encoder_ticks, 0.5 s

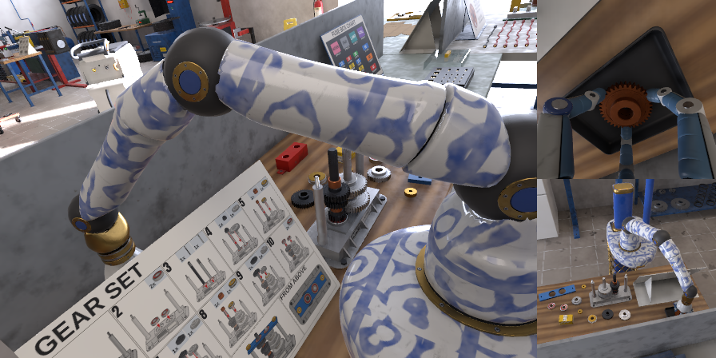R joints -17 62 7 71 -9 47 3, 598 204 20, 0 -1 -100, 92 39 0, 64, tips 0 -41 146, 33 19 146, -35 20 146. Torso joints 584. Base. Camera 77 357 555, 55 -64 -54, -81 -56 -17
1853,2759,2125,2859,1946,2579,2085,64,0,-41,146,33,19,146,-35,20,146,584,0,0,2048

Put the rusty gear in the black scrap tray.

1853,2766,2125,2854,1946,2577,2085,49,0,-18,139,7,3,135,-8,1,135,584,0,0,2048
